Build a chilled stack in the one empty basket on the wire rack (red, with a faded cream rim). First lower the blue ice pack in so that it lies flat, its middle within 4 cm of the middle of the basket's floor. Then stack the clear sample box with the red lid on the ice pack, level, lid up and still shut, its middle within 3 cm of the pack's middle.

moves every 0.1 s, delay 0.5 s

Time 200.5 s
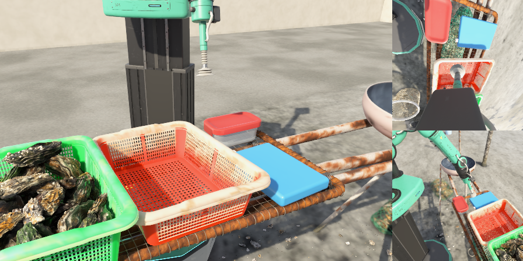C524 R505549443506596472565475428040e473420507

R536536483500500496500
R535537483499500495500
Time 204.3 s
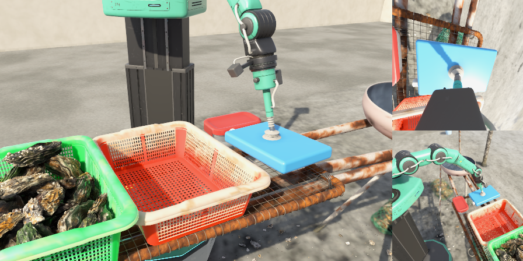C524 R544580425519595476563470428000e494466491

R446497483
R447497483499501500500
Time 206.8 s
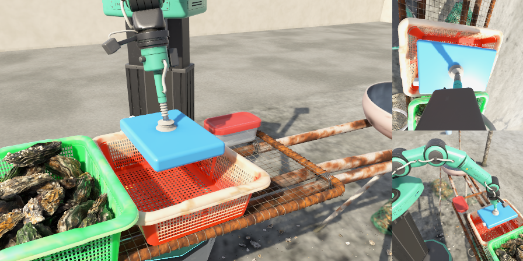C524 R482567406514597481563476426000e460452480

R499539497
R499535498
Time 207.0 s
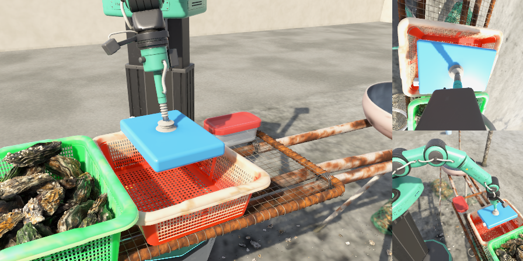C524 R482567406515597481563476426000e460452480

R500529499
R500523499
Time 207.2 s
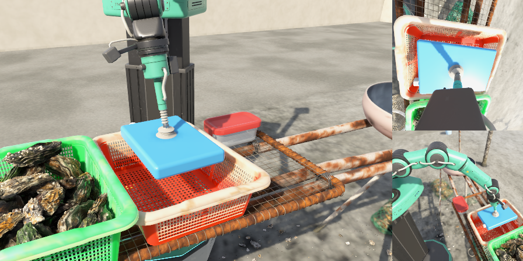C524 R482572406515597481563476426000e460456478

R500517499
R499511499
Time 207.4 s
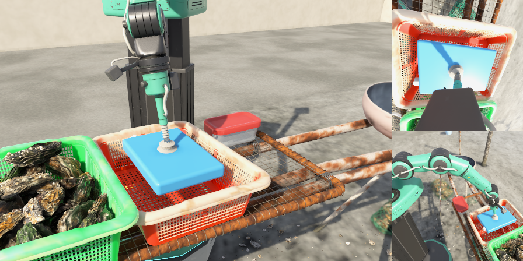C524 R482582405515597481563476426000e461464477

R499506498
hold
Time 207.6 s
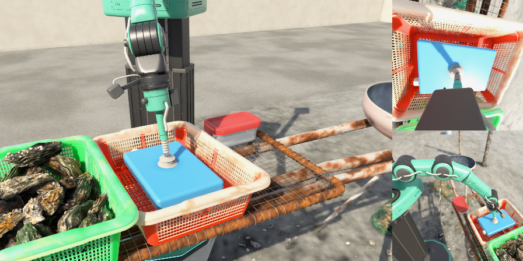C524 R482590405515597481563476426000e461471476

hold
R500505499499500500530
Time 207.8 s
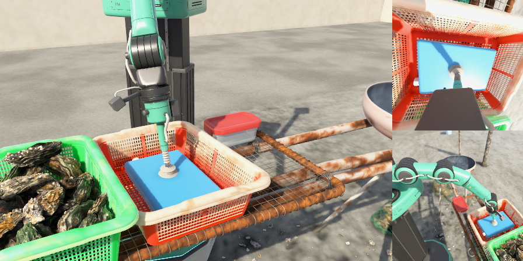C524 R482596405515597481563476426000e461477476

R500504499
R500503499
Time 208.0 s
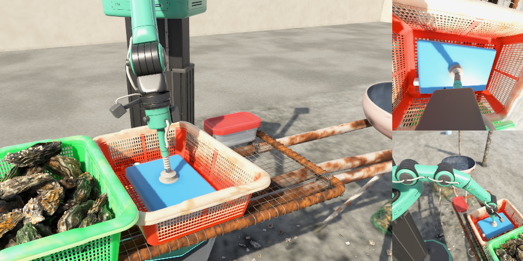C524 R482599405515597482563477426000e461480476

R500501500
R499493503498500500500
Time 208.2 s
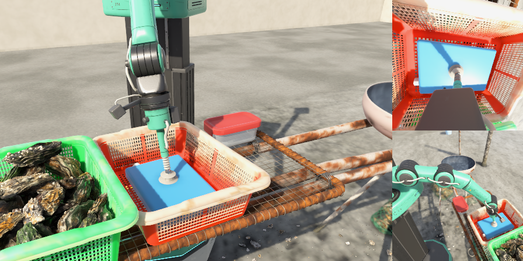C524 R482599405515597482563477426000e461480476

R499483504496500499500
R500470504493501499500
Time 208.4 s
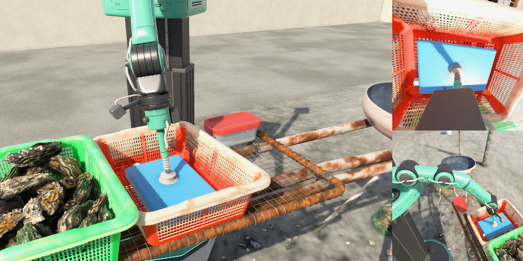C524 R482599405515597482563477426000e461481476

R502460506491501500500
R507455513490500501500
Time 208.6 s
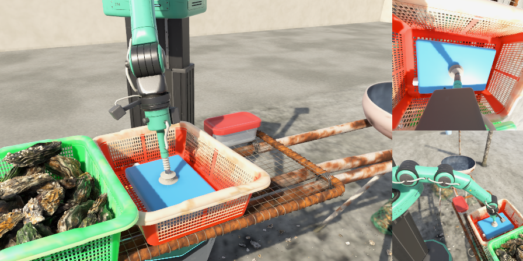C524 R482599404515597482563477426040e461481476

R514456523490501502500
R520461532493501502500
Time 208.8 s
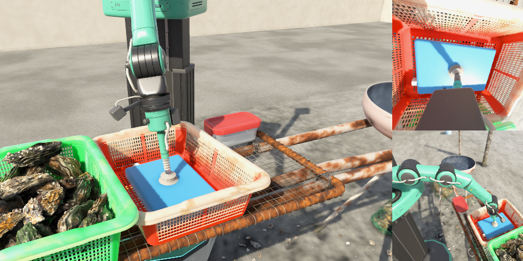C524 R482598404515597481563476426040e461478476

R524471540
R526482544503499499500
